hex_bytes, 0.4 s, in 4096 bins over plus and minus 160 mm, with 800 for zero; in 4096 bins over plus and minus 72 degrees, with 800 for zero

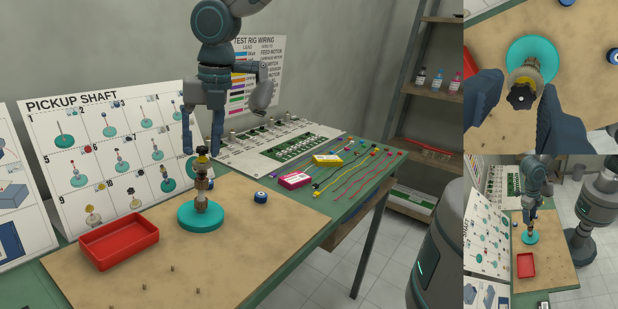R -28 264 603, -1 100 0, 99 1 15, 38. Base. Camera 1248, 3 41 91, 100 -6 0

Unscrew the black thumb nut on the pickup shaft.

7487A68037FD805DA4939800800800
